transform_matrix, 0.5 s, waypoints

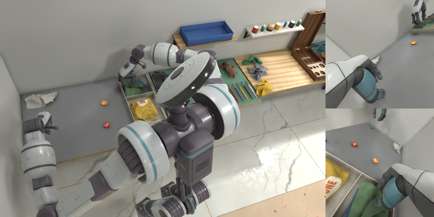R 763 -200 90, -5 -19 -98, 29 94 -19, 24, tips 21 36 153, 30 80 154, 6 80 154. L 642 404 142, 7 -3 -100, -92 39 -8, 31, tips 21 -33 153, 30 -84 154, 6 -84 154. Base. Camera -381 511 1531, 45 -42 -78, -58 -81 10
right matrix: -0.957 0.287 -0.048 0.763 0.291 0.938 -0.187 -0.200 -0.009 -0.193 -0.981 0.090; gripper: 0.024; thumb: 0.021 0.036 0.153; index: 0.030 0.080 0.154; middle: 0.006 0.080 0.154
left matrix: -0.394 -0.917 0.069 0.642 -0.919 0.392 -0.033 0.404 0.003 -0.077 -0.997 0.142; gripper: 0.031; thumb: 0.021 -0.033 0.153; index: 0.030 -0.084 0.154; middle: 0.006 -0.084 0.154
base: 0.000 0.000 0.000

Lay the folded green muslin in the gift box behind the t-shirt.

right matrix: -0.869 0.495 0.013 0.753 0.495 0.869 0.008 -0.213 -0.008 0.014 -1.000 0.127; thumb: 0.022 0.035 0.153; index: 0.030 0.081 0.155; middle: 0.006 0.080 0.155
left matrix: -0.394 -0.917 0.069 0.641 -0.919 0.392 -0.033 0.404 0.003 -0.077 -0.997 0.141; thumb: 0.021 -0.032 0.153; middle: 0.006 -0.083 0.154
